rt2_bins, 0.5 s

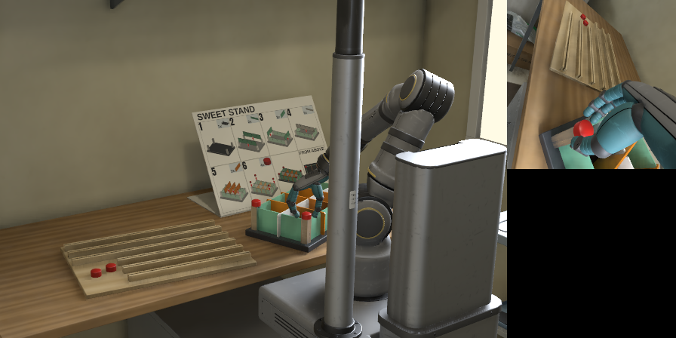R 347 -61 947, 0 0 -100, 61 80 0, 30, tips 13 18 105, 18 60 105, 4 61 106. Base. Camera -1020 942 1597, 81 -50 -30, -53 -85 0

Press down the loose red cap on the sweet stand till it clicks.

0 128 128 128 128 128 128 184 128 133 128 128 124 128 127 123 128 128 128 128
